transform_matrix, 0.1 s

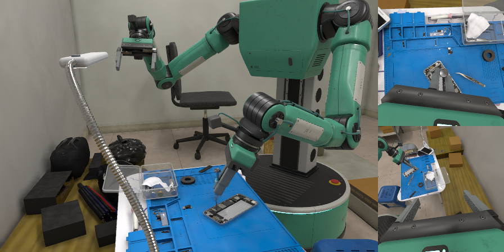R 593 -278 329, 54 50 -68, 73 -68 8, 110. L 708 186 72, 32 -35 -88, -76 -65 -2, 9. Camera 1198 578 410, -68 -68 -28, -70 71 -3
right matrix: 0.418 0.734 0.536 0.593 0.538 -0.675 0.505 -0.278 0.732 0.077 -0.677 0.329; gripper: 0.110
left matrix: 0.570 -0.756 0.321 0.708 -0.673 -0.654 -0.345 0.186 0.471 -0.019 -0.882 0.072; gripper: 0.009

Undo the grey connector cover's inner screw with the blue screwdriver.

right matrix: 0.418 0.734 0.536 0.594 0.539 -0.675 0.504 -0.278 0.731 0.078 -0.678 0.329
left matrix: 0.711 -0.597 0.371 0.705 -0.531 -0.802 -0.272 0.183 0.460 -0.003 -0.888 0.064; gripper: 0.000
